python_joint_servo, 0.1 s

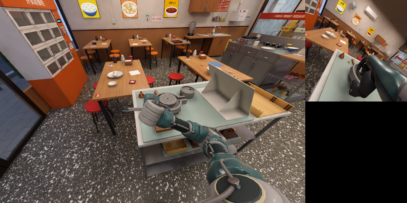R joints 37 40 -34 135 3 -108 63, 515 -191 1002, 38 -12 -92, 82 -41 40, 20, tips 17 22 107, 17 69 108, 7 44 74, -10 40 66, -21 39 59. Torso joints 665. Base. Head -25 40. Camera 129 -40 1395, 69 -32 -65, -43 -90 0
arm.servo_j([0.639, 0.700, -0.602, 2.359, 0.049, -1.885, 1.094])
arm.gripper.move(0.020)
arm.move_thumb(0.017, 0.022, 0.107)
arm.move_index(0.017, 0.069, 0.108)
arm.move_middle(0.007, 0.044, 0.074)
arm.move_ring(-0.010, 0.040, 0.066)
arm.move_little(-0.021, 0.039, 0.059)
torso.move(0.665)
base.move(0.000, 0.000, 0.000)
head.move(-0.440, 0.707)

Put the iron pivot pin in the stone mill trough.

arm.servo_j([0.630, 0.752, -0.654, 2.318, 0.134, -1.909, 0.944])
arm.gripper.move(0.011)
arm.move_thumb(0.017, 0.029, 0.105)
arm.move_index(0.018, 0.062, 0.105)
arm.move_middle(0.007, 0.044, 0.072)
arm.move_ring(-0.010, 0.040, 0.063)
arm.move_little(-0.021, 0.039, 0.057)
